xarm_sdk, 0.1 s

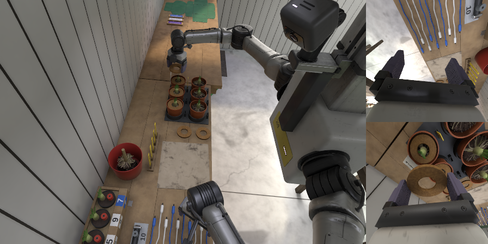R 525 -548 210, 0 -1 -100, -89 46 -1, 82. L 379 287 249, 0 0 -100, 87 -50 0, 94. Base. Camera 449 498 956, 1 -65 -76, -100 -8 6
right.set_servo_cartesian([524.6, -547.9, 210.0, -179.6, -0.2, -117.6])
right.set_gripper_position(744)
left.set_servo_cartesian([379.3, 287.4, 249.4, -180.0, 0.0, 60.0])
left.set_gripper_position(846)
base.move(0.0, 0.0, 0.0)

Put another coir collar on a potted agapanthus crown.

right.set_servo_cartesian([470.6, -564.5, 207.1, -180.1, 0.0, -123.6])
right.set_gripper_position(720)
left.set_servo_cartesian([379.2, 287.5, 249.4, -180.0, -0.1, 60.0])
base.move(0.0, -0.1, 0.0)
